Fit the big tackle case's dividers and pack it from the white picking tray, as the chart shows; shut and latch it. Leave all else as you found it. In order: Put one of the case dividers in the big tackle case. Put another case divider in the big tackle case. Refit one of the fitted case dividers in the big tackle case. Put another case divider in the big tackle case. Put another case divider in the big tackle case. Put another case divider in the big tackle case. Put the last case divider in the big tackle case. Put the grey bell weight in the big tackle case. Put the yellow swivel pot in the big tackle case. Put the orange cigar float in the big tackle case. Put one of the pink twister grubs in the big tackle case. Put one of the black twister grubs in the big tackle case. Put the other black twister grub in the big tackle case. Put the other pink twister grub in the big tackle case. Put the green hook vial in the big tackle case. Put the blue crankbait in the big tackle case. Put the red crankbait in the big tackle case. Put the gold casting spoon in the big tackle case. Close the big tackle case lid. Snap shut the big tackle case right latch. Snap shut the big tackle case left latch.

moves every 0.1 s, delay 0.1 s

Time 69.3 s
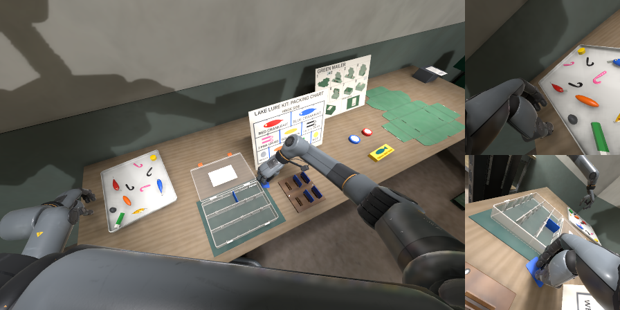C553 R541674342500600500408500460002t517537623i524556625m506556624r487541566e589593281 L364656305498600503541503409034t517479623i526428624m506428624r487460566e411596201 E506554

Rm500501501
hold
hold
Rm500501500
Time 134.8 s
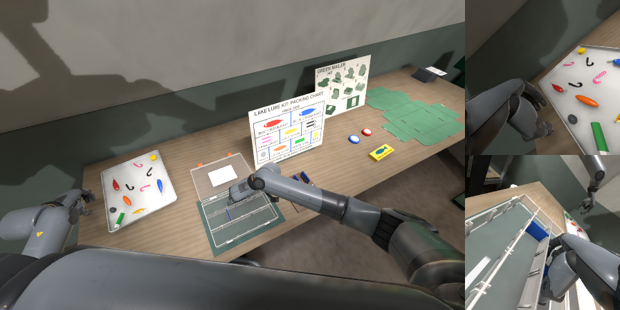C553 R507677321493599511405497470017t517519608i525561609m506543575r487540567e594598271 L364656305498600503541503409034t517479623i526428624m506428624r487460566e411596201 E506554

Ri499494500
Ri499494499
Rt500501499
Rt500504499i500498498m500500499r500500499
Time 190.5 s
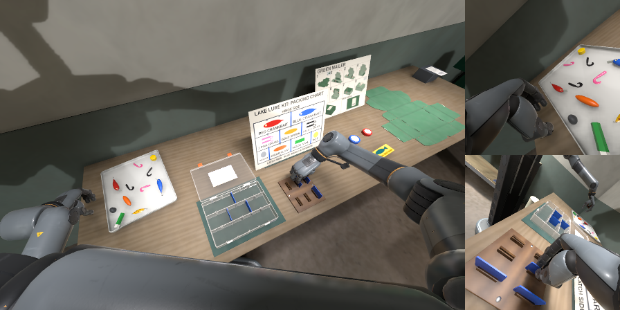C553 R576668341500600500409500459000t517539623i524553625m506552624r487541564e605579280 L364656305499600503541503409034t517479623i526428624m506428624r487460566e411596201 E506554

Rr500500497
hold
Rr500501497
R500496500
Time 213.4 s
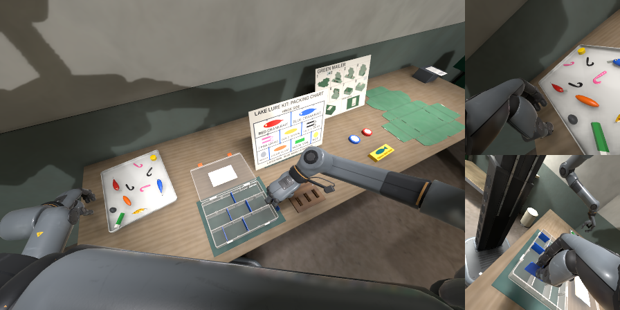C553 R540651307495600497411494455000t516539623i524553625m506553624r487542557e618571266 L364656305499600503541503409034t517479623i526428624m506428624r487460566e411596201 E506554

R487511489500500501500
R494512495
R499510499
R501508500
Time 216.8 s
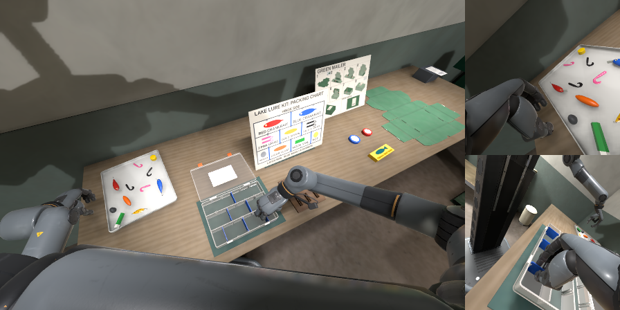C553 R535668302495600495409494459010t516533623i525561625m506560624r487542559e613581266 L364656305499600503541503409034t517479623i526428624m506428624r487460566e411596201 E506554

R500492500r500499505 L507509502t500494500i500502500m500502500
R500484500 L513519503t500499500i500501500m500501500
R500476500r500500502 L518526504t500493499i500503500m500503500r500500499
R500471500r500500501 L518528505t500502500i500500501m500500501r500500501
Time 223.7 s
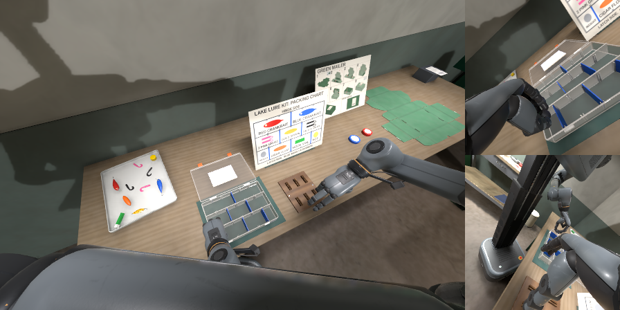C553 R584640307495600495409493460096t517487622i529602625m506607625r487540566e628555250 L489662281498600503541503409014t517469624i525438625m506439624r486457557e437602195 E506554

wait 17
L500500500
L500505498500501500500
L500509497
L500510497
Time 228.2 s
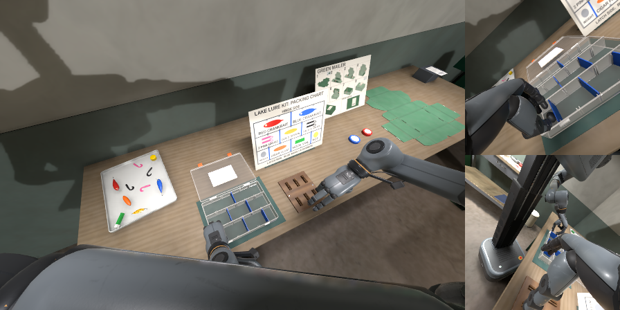C553 R584640307495600495409493460096t517487622i529603624m506607625r487540566e628555250 L489667280498600503540503408021t517472623i525435625m506435624r487459564e436602195 E506554

L500491500t500503501
L500484500
L499479500t499499499r500500501
L499478500t500497499r500500502
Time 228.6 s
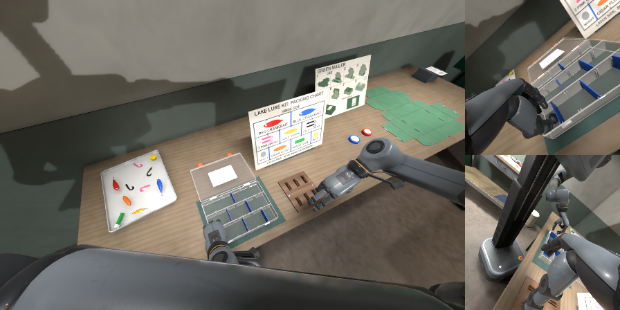C553 R584640307495600495409493460096t517487622i529603624m506607625r487540566e628555250 L489663280498600503540503408024t517475624i525435625m506435624r487459564e436602194 E506554

L500480499
L500487500t500499500
L500495500
hold
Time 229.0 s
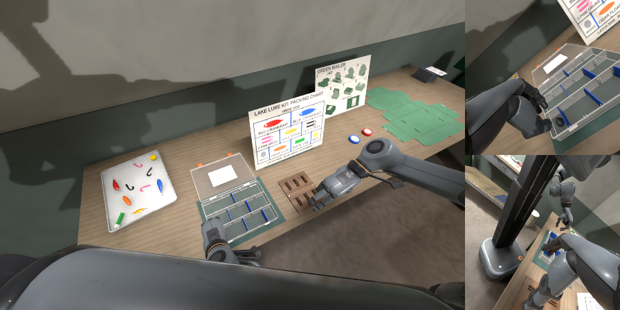C553 R584640307495600495409493460096t517487622i529603624m506607625r487540566e628555250 L489655280498600503540503408021t517472623i525435625m506435624r487459566e436600193 E506554

L500500500
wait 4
Li500499500
Lt500506501i501492502m500505497
Lt499519502i502478503m500517483
Lt500530501i503469501m500519467
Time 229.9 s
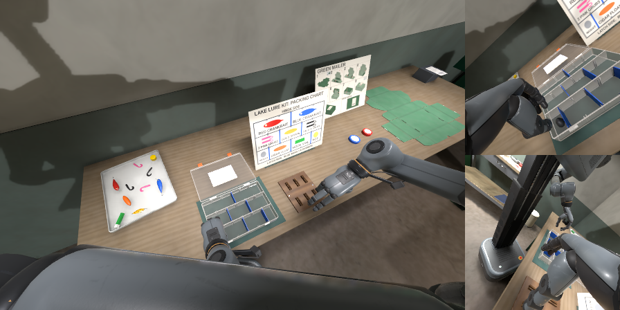C553 R584640307495600495409493460096t517487622i529604624m506607625r487540566e628555250 L489655280498600503540503408023t517473624i525432625m506436624r487459566e436600192 E506554

Lt500531498i503470497m500513462
Lt501523496m500504474
Lm500502487
Lt500506498m500502493
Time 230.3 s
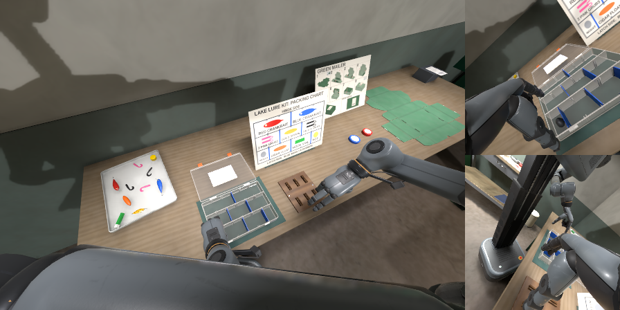C553 R584640307495600495409493460096t517487622i529604624m506607625r487540566e628555250 L489655280498600503540503408064t517507624i529397625m506455583r487459566e436600193 E506554

Lm500500495
hold
hold
Lm500500499
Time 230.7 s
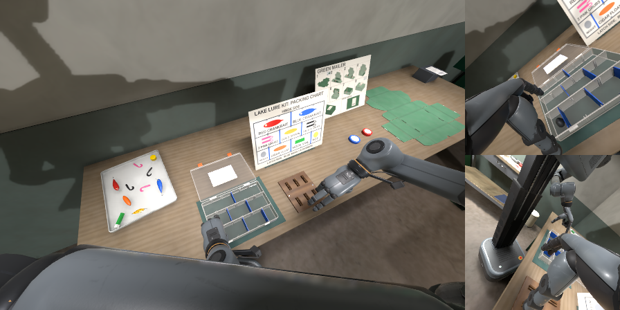C553 R584640307495600495409493460096t517487622i529604624m506607625r487540566e628555250 L489655280498600503540503408071t517513622i529395624m506456575r487459566e437600193 E506554

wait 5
L489499510t500488502i500505501
L478499521t500483502i499510501
L469499529500501500500t500483501i499512500
L464498534500502500500t500487500i499511500e484507513
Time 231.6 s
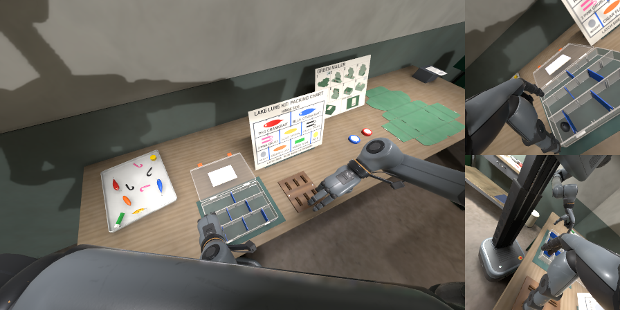C553 R584640307495600495409493459096t517487622i529604624m506607625r487540566e627555250 L485655284498600503540503408058t517503623i528401625m506456575r487459566e435601194 E506554

L462497536500503500500t500488500i499512500e482508516
L461497536500504500500t500491500i499513500e482508517
L461498536500504500500t500493500i499512500e481508518
L461498537501505500500t500495500i500501500
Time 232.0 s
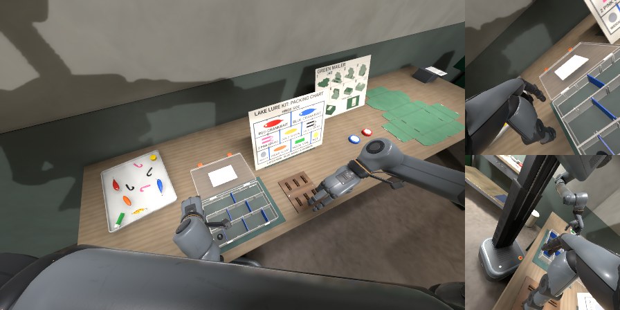C553 R584641307495600495409493460096t517487622i529604624m506607625r487540566e628555250 L469655299499600502536503407035t517487624i527417625m506456575r487459566e429604200 E506554

L461497537501504500500t500502500i500501500
L461497537501504500500t500499500i500502500
L460498537500504500500t500501500i500505500
L461498536500504500500t500499500i500502500e475501527
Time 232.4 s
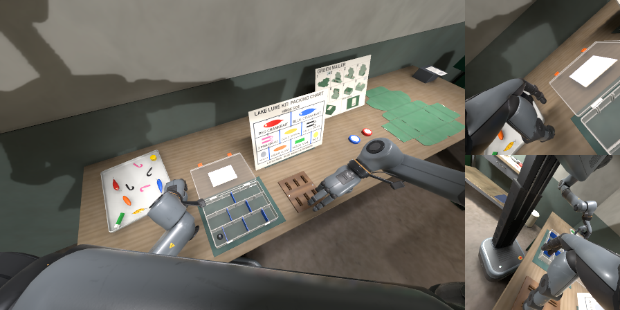C553 R584640307495600495409493460096t517487622i529604624m506607625r487540566e628555250 L452654315500600503530503405030t517485624i526421625m506456575r487459566e420607209 E506554

L461497536500504501500t500497500i500503500
L460498537501505501500t500499500i500499500
L461498537501505500500i500499500
L461498536500504500500i500499500
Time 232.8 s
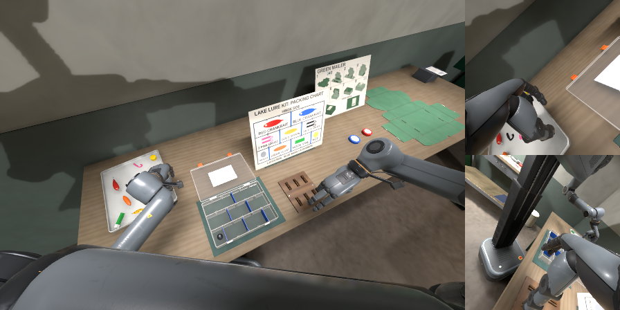C553 R584640307495600495409493460096t517487622i529605624m506607625r487540566e628555250 L435653331499600503523503403026t517483624i526425625m506456575r487459566e410607221 E506554

L461498536500504500500
L461498537501504500500
L461497537501504500500
L461498536500504500500e481487531
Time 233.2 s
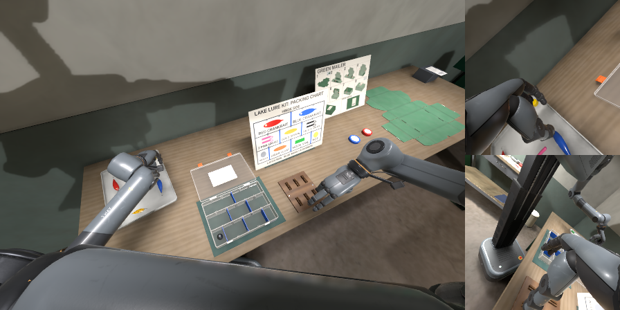C553 R584640307495600495409493460096t517487622i529605624m506607625r487540566e628555250 L418653347500600503517503402027t517484624i526424625m506456575r487459566e401604234 E506554

L461498536500504500500e483485532
L462498535501504500500e487486532
L466499532501504500500
L470501528500503500500
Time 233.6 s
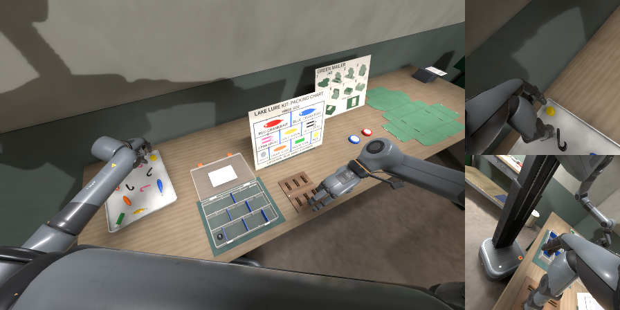C553 R585641307495600495409494460096t517487622i529605624m506607625r487540566e628555250 L401652363501600503511503401027t517484624i526424625m506456575r487459566e394598248 E506554

L477504522
L484509515501501501500
L491512507
L497512502
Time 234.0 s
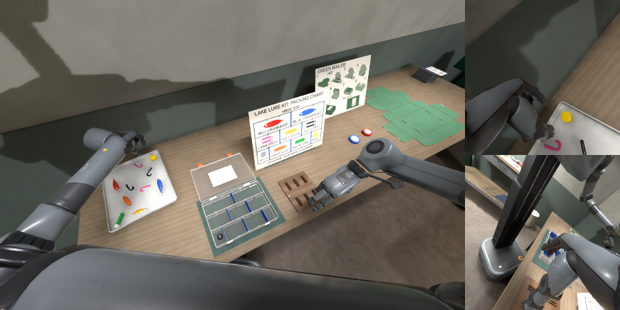C553 R584641307495600495409494460096t517487622i529605624m506607625r487540566e628555250 L391654372501600503508503400027t517484624i526424625m506456575r487459566e393595258 E506554

L500510500
L501508500
hold
hold
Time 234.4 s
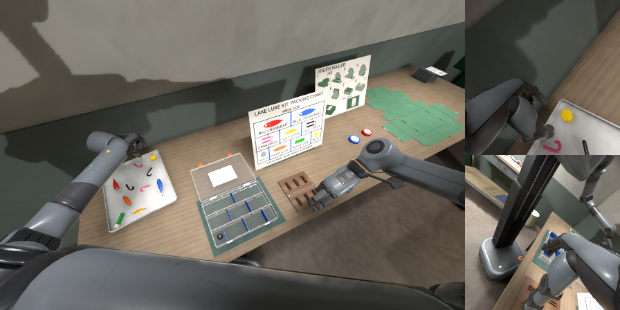C553 R584641307495600495409494460096t517487622i529605624m506607625r487540566e628555250 L390658373500600504508504400027t517484624i526424625m506456575r487459566e394596259 E506554

hold
hold
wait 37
L506509501i500501500
L512517503t500495499i500505499m500500499
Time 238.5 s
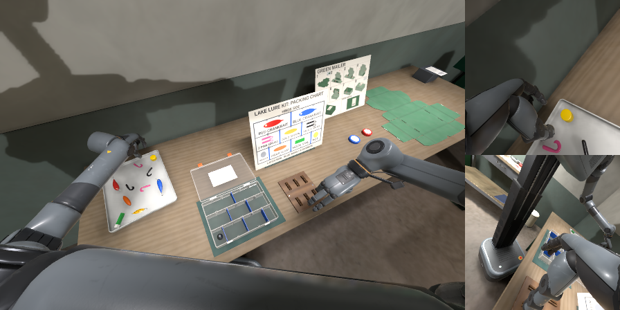C553 R584641307495600495409493460096t517487622i529605624m506607625r487540566e628555250 L390659373500600504508504400027t517484624i526424625m506456575r487459566e394596259 E506554

L514523505t500498500i500502500m500500501
L513525505t500496500i500503500m500500499
L510525503t499501500i500498500m500500501
L506521501i500499500
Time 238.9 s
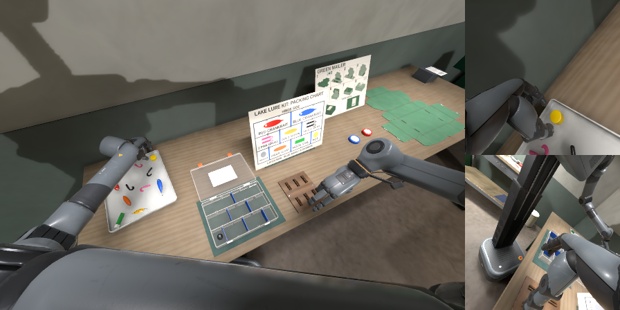C553 R584641307495600495409493460096t517487622i529605624m506607625r487540566e628555250 L395668375500600503508503400023t517481623i526427625m506456575r487459566e399600262 E506554

L502516501t500502500
L501512500
L500506500
hold
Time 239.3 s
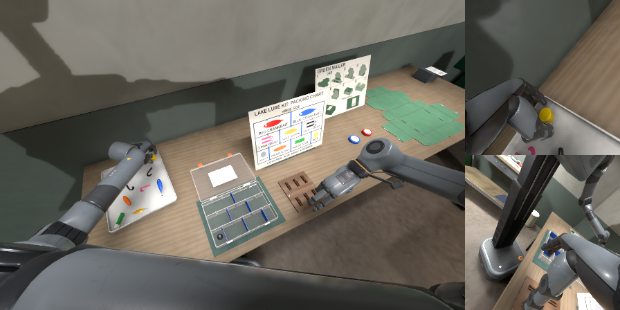C553 R584641307495600495409494460096t517487622i529605624m506607625r487540566e628555250 L397675375500600503508503400025t517482623i526426625m506456575r487459566e403603264 E506554

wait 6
Lt500500501
hold
hold
hold
hold
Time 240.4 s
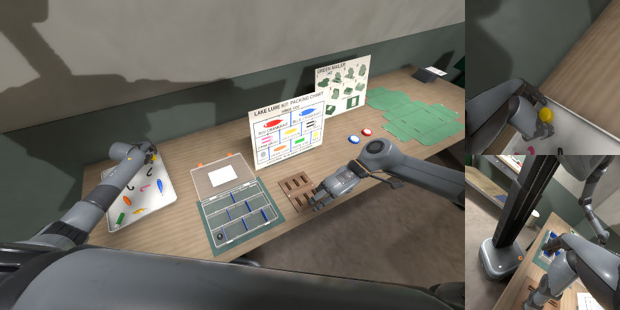C553 R584641307495600495409493459096t517487622i529605624m506607625r487540566e628555250 L397675375500600503508503400024t517482624i526426625m506456575r487459566e403603264 E506554

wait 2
Lt500501499
Lt500496499i500502500
Lt500494500i500505500
Lt500495500
Lt500495500i499505500
Lt500495500i499505500
Lt500495500
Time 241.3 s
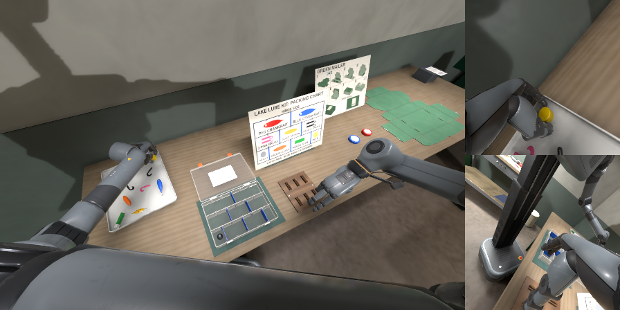C553 R584641307495600495409493459096t517487622i529605624m506607625r487540566e627555250 L397675375500600503508503400018t517478624i526431625m506456575r487459566e403603264 E506554

Lt500495500i499505500
Lt500498500i500501500
Lt501495499i500504499m500500499
Lt501491498i499508498m500500497r500500497
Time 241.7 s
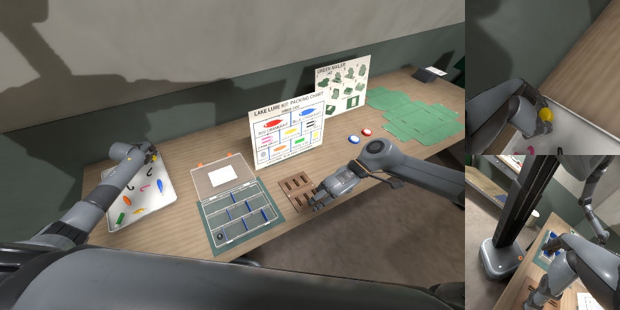C553 R584641307495600495409493459096t517487622i529605624m506607625r487540566e627555250 L397675375500600503508503400015t516476624i525434625m506456575r487459566e403603264 E506554

Lt501488497i499510497
Lm500500497r500500497
Lt502488498i499511497m500500497r500500497
Lm500500497
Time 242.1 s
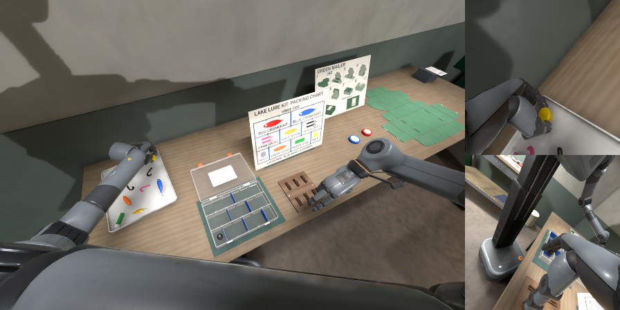C553 R584641307495600495409493460096t517487622i529605624m506607625r487540566e628555250 L397675375500600503508503400012t516474623i525435625m506456572r487459563e403603264 E506554

Lm500500497r500500497
Lm500500497r500500497
hold
Lm500500497r500499497
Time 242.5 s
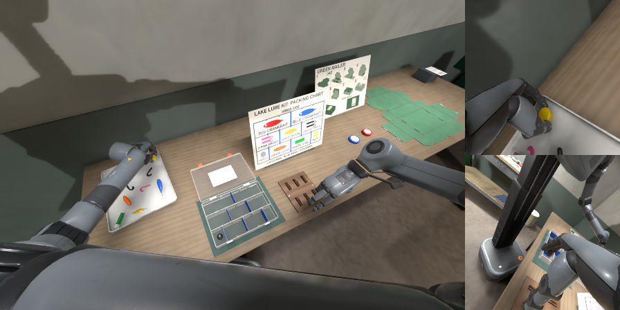C553 R584641307495600495409493460096t517487622i529605624m506607625r487540566e627555250 L397675375500600504508504400012t516474624i525435625m506456568r487459560e403603264 E506554

hold
Lm500500497
hold
hold
Lm500499499r500499499
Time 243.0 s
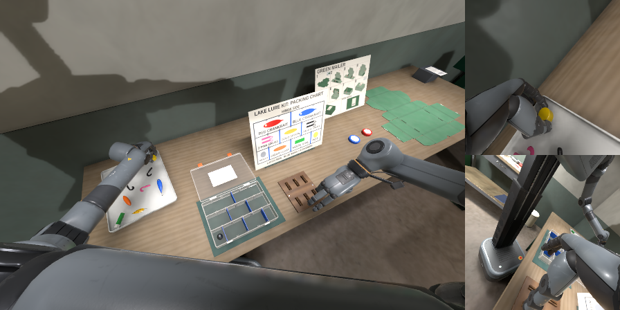C553 R584641307495600495409493460096t517487622i529605624m506607625r487540566e627555250 L397675375500600504508504400012t516474624i525435625m506456564r487458557e403603264 E506554

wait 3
L499497500
L499492500
L500482500t503491498i499510497
L502473498t503494498i499506498r500500501
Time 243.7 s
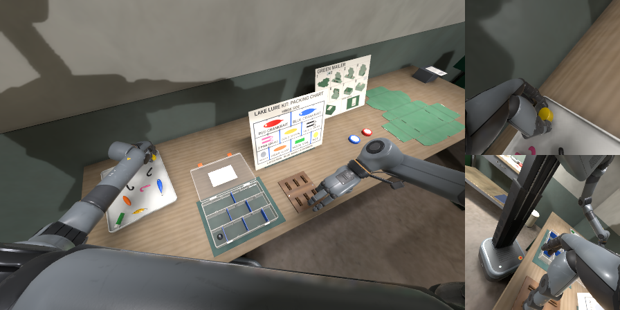C553 R584641307495600495409493460096t517487622i529605624m506607625r487540566e628555250 L397674375500600503508503400013t516474624i525435625m506455563r486457556e402602264 E506554

L509465494t503495499m500501502r500500502
L518463490i499505499m500501503r500501503
L531473483501500499500t501493499
L542487478502500499500t501492498i499507498
